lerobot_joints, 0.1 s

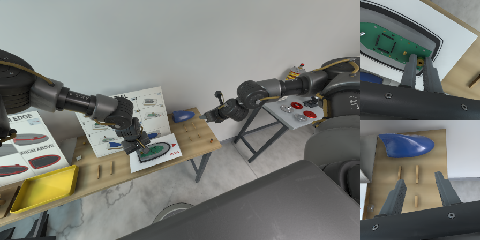R joints 100 61 -118 133 -44 -42 -46, 511 -308 146, 65 14 -74, 21 -98 0, 50. L joints 105 2 -130 107 -48 4 -153, 453 68 61, 0 0 -100, -26 97 0, 12. Torso joints 782. Base. Camera 124 -26 625, 63 -21 -75, -32 -95 0
{"right_j1.pos": 100.4, "right_j2.pos": 61.0, "right_j3.pos": -117.9, "right_j4.pos": 133.2, "right_j5.pos": -43.5, "right_j6.pos": -42.1, "right_j7.pos": -45.9, "right_grip.pos": 45, "left_j1.pos": 105.3, "left_j2.pos": 1.6, "left_j3.pos": -129.9, "left_j4.pos": 107.2, "left_j5.pos": -48.4, "left_j6.pos": 3.9, "left_j7.pos": -153.4, "left_grip.pos": 11, "t1.pos": 781.9, "forward.pos": 0.0, "left.pos": 0.0, "turn_left.pos": 0.0}

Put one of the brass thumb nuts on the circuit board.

{"right_j1.pos": 100.4, "right_j2.pos": 61.0, "right_j3.pos": -117.9, "right_j4.pos": 133.2, "right_j5.pos": -43.4, "right_j6.pos": -42.1, "right_j7.pos": -46.0, "right_grip.pos": 45, "left_j1.pos": 105.3, "left_j2.pos": 1.5, "left_j3.pos": -129.8, "left_j4.pos": 107.0, "left_j5.pos": -48.5, "left_j6.pos": 3.9, "left_j7.pos": -153.2, "left_grip.pos": 9, "t1.pos": 781.9, "forward.pos": 0.1, "left.pos": 0.0, "turn_left.pos": 0.0}
